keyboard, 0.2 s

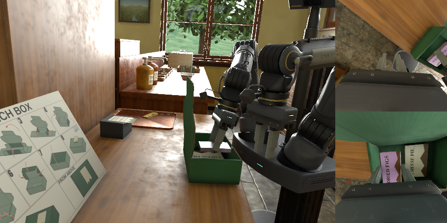R 171 312 774, -25 96 -8, -2 8 100, 56. L 254 243 576, 1 100 0, -43 0 90, 26. Base. Camera 419, 1 26 97, 100 -5 0

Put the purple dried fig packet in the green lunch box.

R> a1 f33 s4 x3
